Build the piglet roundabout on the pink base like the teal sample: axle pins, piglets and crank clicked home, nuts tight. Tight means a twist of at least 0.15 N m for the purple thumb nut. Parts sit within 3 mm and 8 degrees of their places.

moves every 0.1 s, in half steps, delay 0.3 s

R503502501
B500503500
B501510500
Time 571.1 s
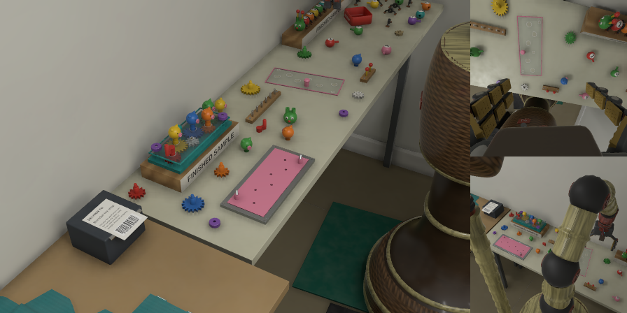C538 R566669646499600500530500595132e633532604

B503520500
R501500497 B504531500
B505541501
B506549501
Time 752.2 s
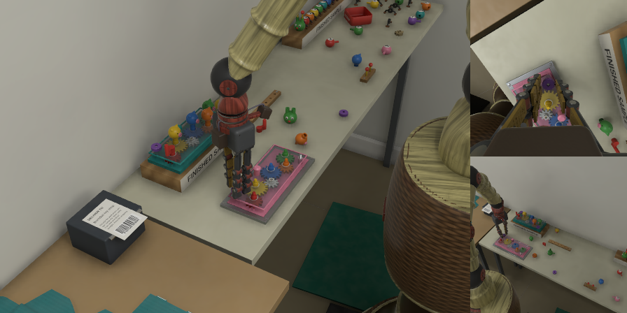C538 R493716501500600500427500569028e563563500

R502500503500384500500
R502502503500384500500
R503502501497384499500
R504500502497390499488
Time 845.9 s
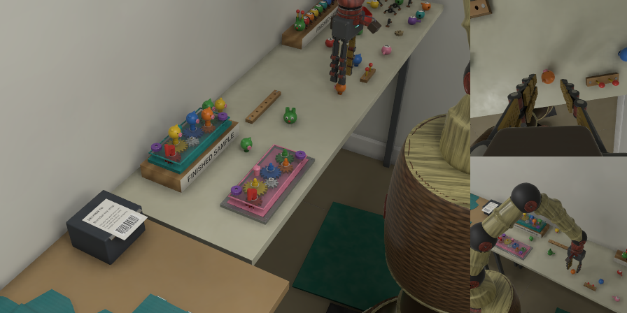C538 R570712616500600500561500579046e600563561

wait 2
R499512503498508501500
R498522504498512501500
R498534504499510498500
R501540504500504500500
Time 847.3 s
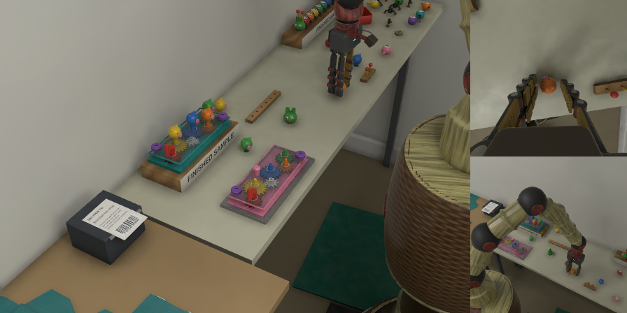C538 R570722616500600500565500576046e597568567

hold
hold
hold
hold
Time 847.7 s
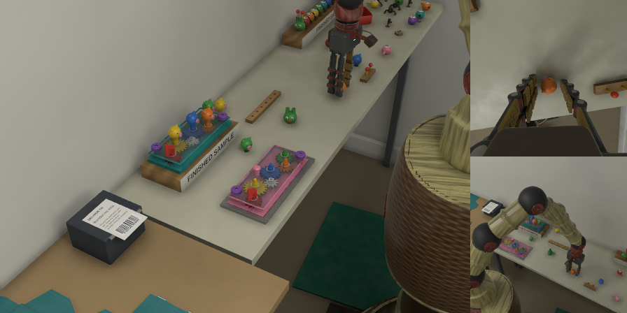C538 R569722616500600500565500576043e597568567

hold
hold
hold
R502498503498500501490
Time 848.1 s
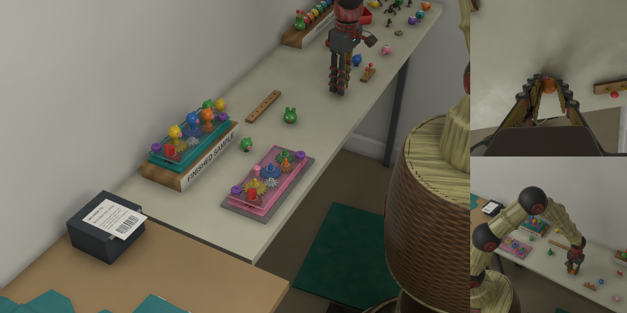C538 R569722616500600500565500576028e597568567

R502492499498498501500
R494478487500486500500
R485468467500468500500
R472464444500446500500
R462470424498428501500
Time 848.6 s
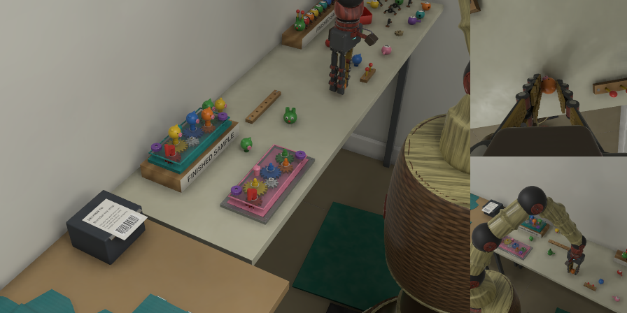C538 R569720615500600500562500578028e597567565

R456478416498420501500
R458482415497418499500
R458486415496418501500
R458488415497418502500
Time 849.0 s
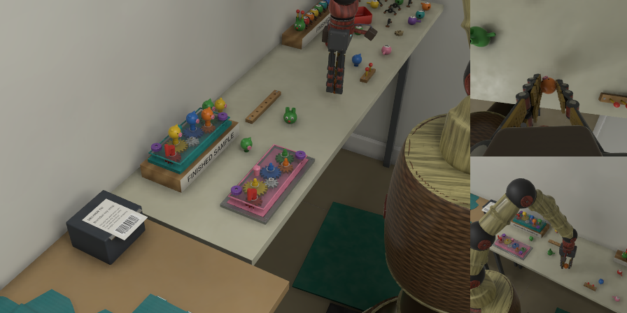C538 R561713601500600501521499598028e594559554

R458490415497418502500
R457492413497416502500
R457494413497416502500
R455494414497418502500
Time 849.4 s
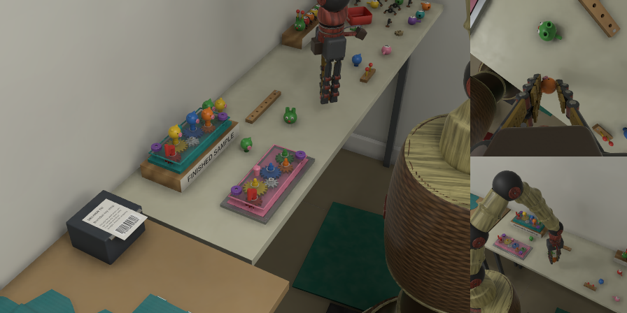C538 R551709580500600500457500590028e591554543

R458494415497418502500
R456496416497418502500
R458498415497418502500
R456498416498418501500
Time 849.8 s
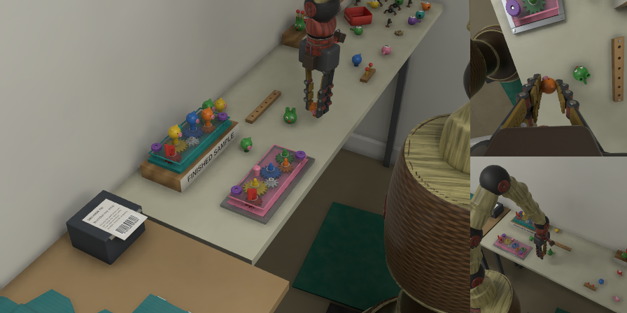C538 R542708562501600500414500551028e587550532

R455500414498418501500
R457502413497418502500
R458504415496418501500
R459506419496422501500
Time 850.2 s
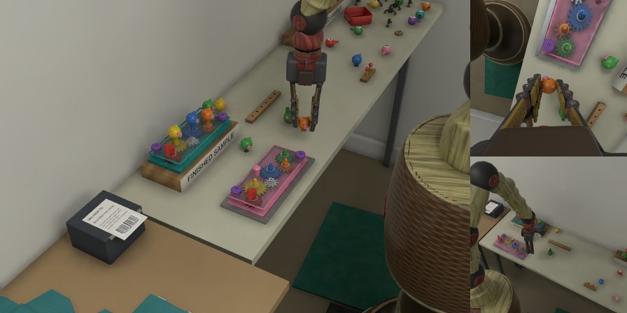C538 R533707546501600501400501502028e583549522

R466508434497436502500
R476512453497452502500
R489512476497474502500
R497512495
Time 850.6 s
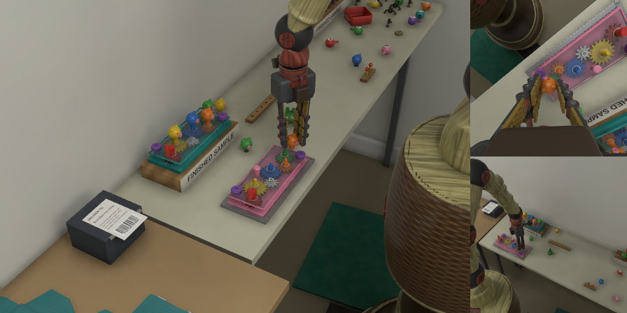C538 R525708530501600501413501451028e579549514

hold
R503506505
R502504503
hold
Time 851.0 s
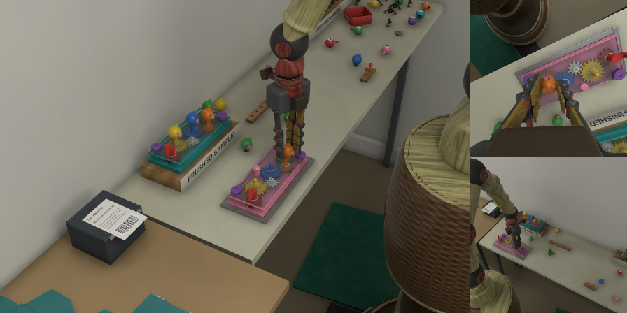C538 R523710526500600500419500441028e577550513

hold
hold
R501502504
R500504507
R500508507
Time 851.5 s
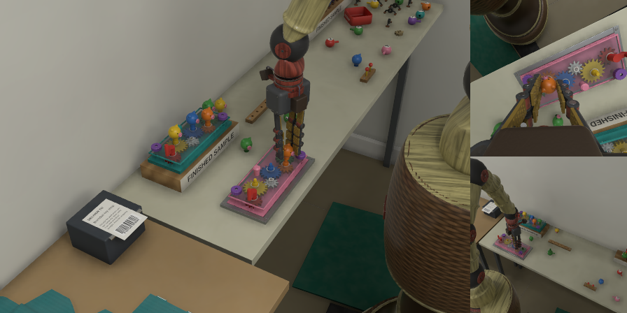C538 R523710526500600500419500441028e577550513

R502512503
R504512502
R504512502
R502514503
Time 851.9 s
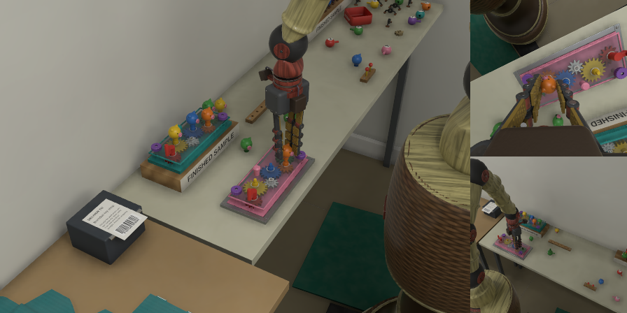C538 R522711527500600500419500441028e575551514

R502516503
R502512503
hold
hold
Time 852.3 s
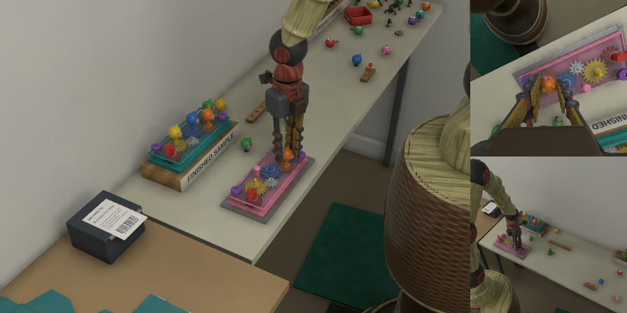C538 R523713527500600500419500441028e574552514

R502506503500500500510
R502502503500500500509
hold
hold
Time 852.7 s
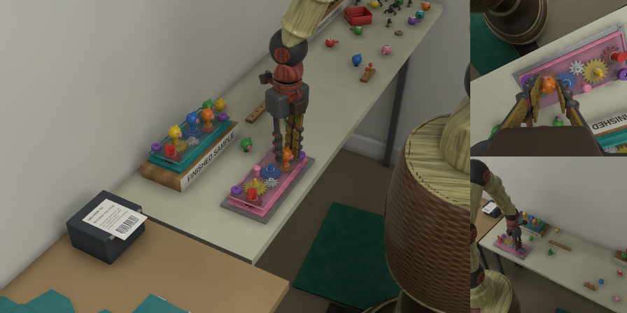C538 R523713527500600500419500441028e574552514

R504500502
hold
hold
hold
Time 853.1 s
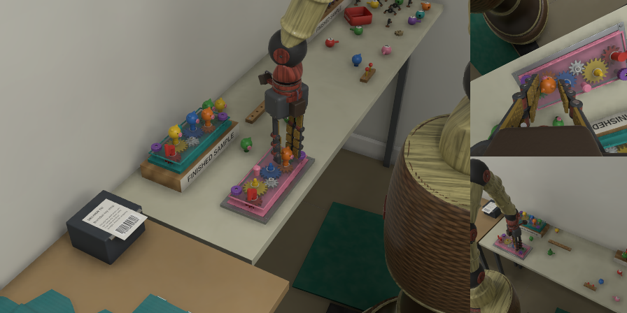C538 R522713527500600500419501441037e574552514

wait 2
R502484503
R502466503497502499500
R503462505498510501500
R505472504500520500500
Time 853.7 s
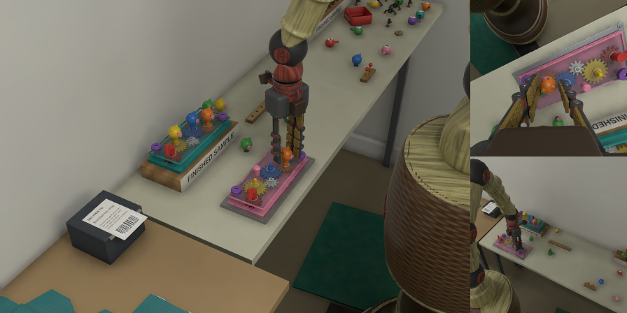C538 R522711527500600500419500441037e575551514

R504486502500534500500
R503496501500544500500
R504502502497550499500
R505502504497552499500
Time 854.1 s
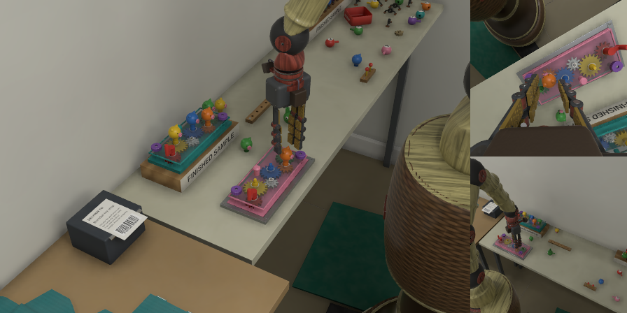C538 R523705527500600500412500453037e580548512

R505500504500552500500
R506502501500552500500
R504502499500552500500
R504502502500552500500
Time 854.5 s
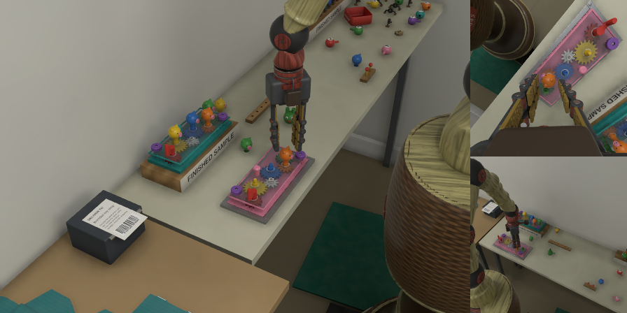C538 R523705527500600500401500487037e580548512

R504500502500550500500
R505500504500550500483
R505500504500550500500
R504502502500546500463
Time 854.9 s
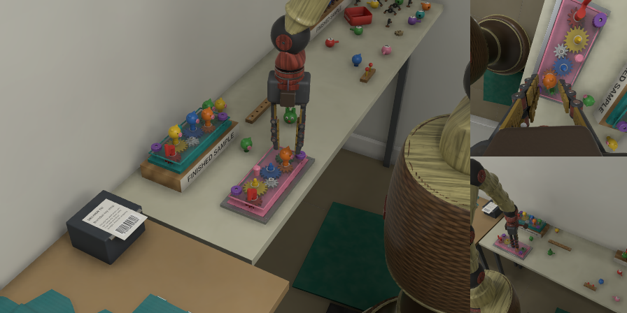C538 R523705526500600500403500524037e581548512

R504502502500530500500
hold
hold
hold
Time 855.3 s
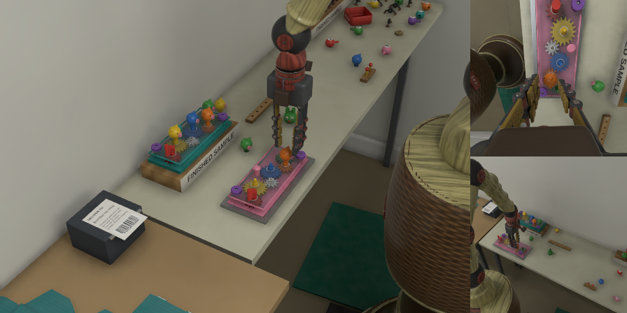C538 R524705526500600500415500552030e581547511

hold
hold
hold
hold
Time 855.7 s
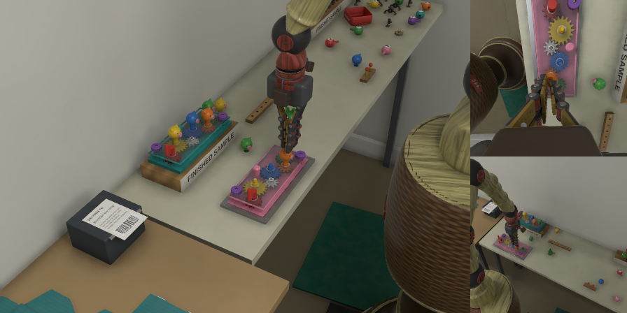C538 R524705526500600500415500553000e581547511

R502508503
R502514503
R504518502
R504518502
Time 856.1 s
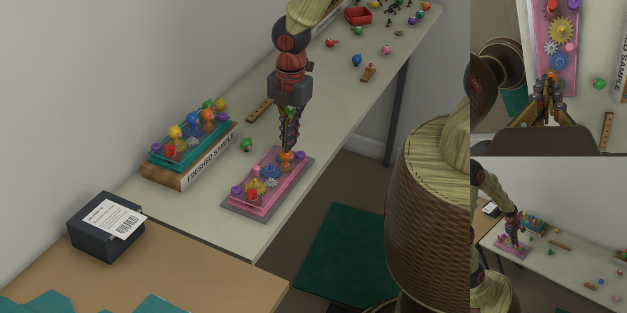C538 R524706526500600500415500553000e581548511

R504520502
R507526503
R507528503
hold
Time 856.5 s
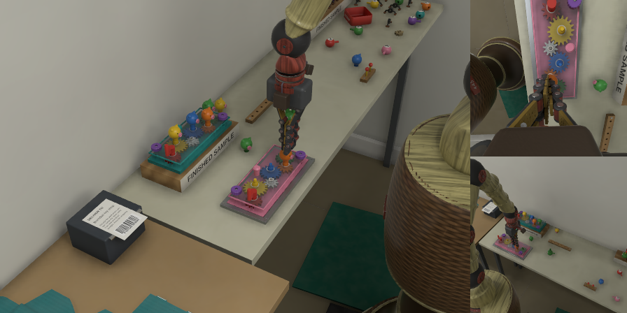C538 R523707526499600501415499553000e579549512

hold
R507506503
R505488504498498497540
R493472514499492498540
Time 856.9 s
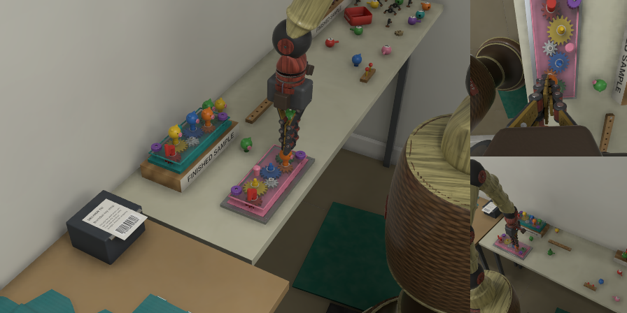C538 R523707526499600501415499553000e579549512

R482464527498486501540
R464474543498476501540
R447492557498468501540
R438510565499464498500
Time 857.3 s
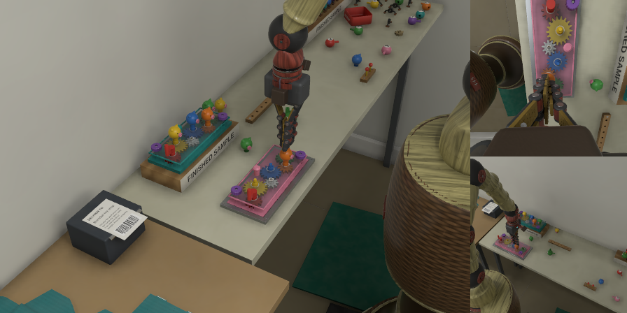C538 R521703528500600500413500548003e581547512

R435520565500462500500
R438530563500462500500
R445536558499466503500
R461542545499474503500
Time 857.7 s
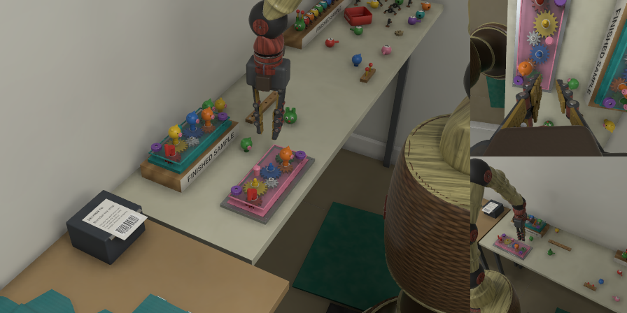C538 R509703540501600500403501526037e573552519

R477540530501484502500
R492526513501492502500
hold
Re458510487
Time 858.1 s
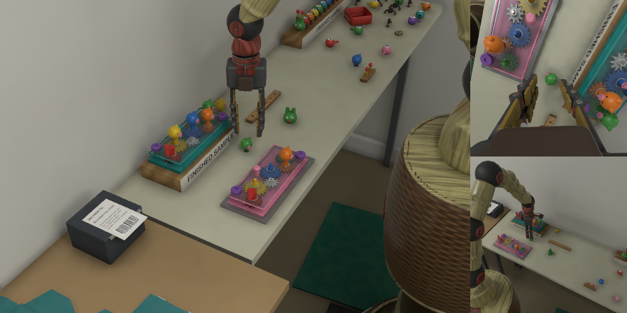C538 R499711550501600499400501507043e564560525

R504502502
hold
R502504503500498500500
R502512503500492500500
